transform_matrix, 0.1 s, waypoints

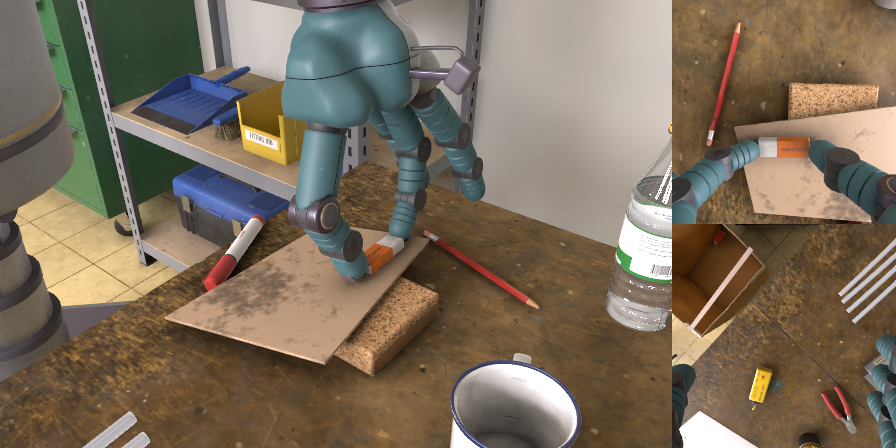R 752 30 252, 0 0 -100, 0 100 0, 202, tips 0 -119 232, 37 116 235, 0 116 235, -37 116 235. L 321 576 61, 11 10 -99, 72 -69 0, 56, tips 0 43 232, 37 -138 225, 0 -41 234, -37 -138 225. Camera 872 496 436, -84 6 -54, 9 100 -3
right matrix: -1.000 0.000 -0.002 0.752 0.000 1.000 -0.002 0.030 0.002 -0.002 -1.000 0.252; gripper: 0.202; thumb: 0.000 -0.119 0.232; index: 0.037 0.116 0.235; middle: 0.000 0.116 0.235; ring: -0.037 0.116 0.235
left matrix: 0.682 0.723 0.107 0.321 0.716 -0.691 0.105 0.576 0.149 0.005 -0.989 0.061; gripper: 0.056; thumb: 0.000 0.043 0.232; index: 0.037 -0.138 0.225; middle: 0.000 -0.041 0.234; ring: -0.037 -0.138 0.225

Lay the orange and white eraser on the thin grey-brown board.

right matrix: -1.000 0.000 -0.001 0.752 0.000 1.000 -0.001 0.030 0.001 -0.001 -1.000 0.252
left matrix: 0.682 0.723 0.106 0.322 0.716 -0.691 0.105 0.576 0.150 0.004 -0.989 0.060; gripper: 0.042; thumb: 0.000 0.042 0.232; middle: 0.000 -0.040 0.234
